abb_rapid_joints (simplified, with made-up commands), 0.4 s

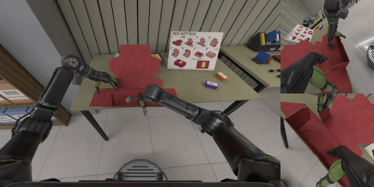R joints 49 21 -64 106 30 -88 52, 457 -13 803, -11 -3 -99, 96 27 -11, 96, tips 15 -12 123, 21 102 126, 4 108 124, -12 102 121, -28 98 105. L joints 47 36 -26 92 78 -92 -40, 503 194 899, 1 0 -100, -29 96 -1, 93, tips 15 7 124, 22 -102 126, 4 -101 126, -12 -100 122, -28 -100 104. Torso joints 367. Base. Head 0 49. Camera 97 1 1333, 66 0 -75, 0 -100 0
T_ROB_R: MoveAbsJ [49.3,20.5,-64.0,106.0,30.1,-88.4,52.2], v10, fine, tool0;
T_ROB_R: g_MoveTo 96.0;
T_ROB_R: Set_thumb [15.4,-11.6,123.0];
T_ROB_R: Set_index [20.8,101.8,125.5];
T_ROB_R: Set_middle [4.1,107.6,124.4];
T_ROB_R: Set_ring [-12.4,101.5,121.5];
T_ROB_R: Set_little [-27.5,98.5,105.4];
T_ROB_L: MoveAbsJ [46.8,35.5,-25.9,91.9,77.6,-92.2,-40.0], v10, fine, tool0;
T_ROB_L: g_MoveTo 93.0;
T_ROB_L: Set_thumb [15.1,6.7,124.1];
T_ROB_L: Set_index [21.6,-101.6,125.6];
T_ROB_L: Set_middle [3.9,-101.1,125.5];
T_ROB_L: Set_ring [-12.5,-99.6,121.9];
T_ROB_L: Set_little [-27.7,-100.2,104.4];
Set_torso [366.9];
Set_base [0.0,0.0,0.0];
Set_head [0.1,48.8];

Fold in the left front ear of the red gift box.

T_ROB_R: MoveAbsJ [49.0,20.1,-64.0,103.3,32.3,-88.6,51.2], v30, fine, tool0;
T_ROB_R: g_MoveTo 94.7;
T_ROB_R: Set_thumb [15.0,-7.4,123.9];
T_ROB_R: Set_index [20.8,100.5,126.6];
T_ROB_R: Set_middle [4.2,104.1,126.0];
T_ROB_R: Set_ring [-12.5,100.1,121.4];
T_ROB_R: Set_little [-28.0,99.4,104.8];
T_ROB_L: MoveAbsJ [45.3,38.2,-22.4,92.1,72.6,-90.1,-31.0], v150, fine, tool0;
T_ROB_L: g_MoveTo 96.0;
T_ROB_L: Set_thumb [15.2,11.9,122.7];
T_ROB_L: Set_index [20.6,-105.6,124.6];
T_ROB_L: Set_middle [3.9,-105.9,125.1];
T_ROB_L: Set_ring [-12.4,-105.9,121.6];
T_ROB_L: Set_little [-27.7,-103.7,102.2];
Set_torso [366.0];
Set_base [0.1,0.0,0.0];
Set_head [0.2,48.8];
